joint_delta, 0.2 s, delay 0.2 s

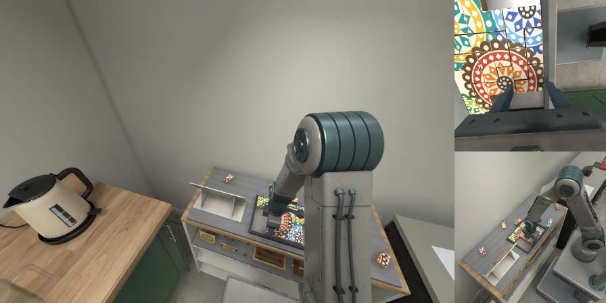R joints -22 27 -8 134 11 20 97, 405 94 862, 0 0 -100, -100 3 0, 66. Torso joints 532. Base. Camera 7 174 1555, 75 22 -62, 28 -96 0

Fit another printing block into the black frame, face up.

R586432484531473536395475 B500500500
